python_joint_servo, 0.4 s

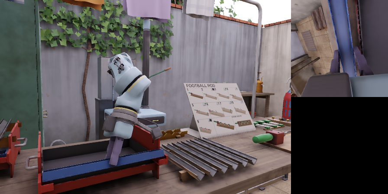R joints 29 72 26 40 -65 62 74, 778 -334 100, 29 -37 -88, -95 -1 -30, 31. Torso joints 526. Camera 1198 -473 295, -88 46 -10, 46 89 2
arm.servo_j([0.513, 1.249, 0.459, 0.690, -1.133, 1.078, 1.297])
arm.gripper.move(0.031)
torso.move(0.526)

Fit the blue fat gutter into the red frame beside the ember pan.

arm.servo_j([0.512, 1.258, 0.456, 0.691, -1.132, 1.066, 1.305])
arm.gripper.move(0.000)
